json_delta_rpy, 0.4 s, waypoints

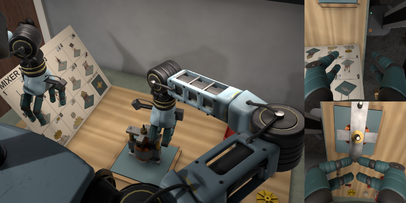R 454 -143 144, 0 0 -100, 100 4 0, 9, tips 19 -12 108, 19 13 108, -19 10 107, -19 -11 107. L 391 193 215, 1 0 -100, -100 6 -1, 74, tips 18 45 131, 19 -45 131, -19 -45 131, -19 45 131. Base. Camera -116 -324 780, 72 27 -64, 34 -94 -1

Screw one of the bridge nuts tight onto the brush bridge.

{"right": {"position": {"x": 13.6, "y": 6.3, "z": 0.1}, "rotation": {"roll": -0.1, "pitch": 0.1, "yaw": 48.7}, "thumb": {"thumb_x": 0.0, "thumb_y": -0.1, "thumb_z": -0.1}, "index": {"index_x": 0.0, "index_y": 0.1, "index_z": 0.9}, "middle": {"middle_x": 0.0, "middle_y": 3.3, "middle_z": 2.1}, "ring": {"ring_x": 0.0, "ring_y": -2.1, "ring_z": 2.1}}, "left": {"position": {"x": 0.2, "y": -0.2, "z": 0.0}, "grip": 0.67, "thumb": {"thumb_x": -0.2, "thumb_y": 0.4, "thumb_z": -0.4}, "index": {"index_x": 0.0, "index_y": -0.3, "index_z": 0.0}, "middle": {"middle_x": 0.0, "middle_y": 0.0, "middle_z": -0.1}}, "base": {"forward": -0.1, "left": -0.2, "turn_left": 0.0}}
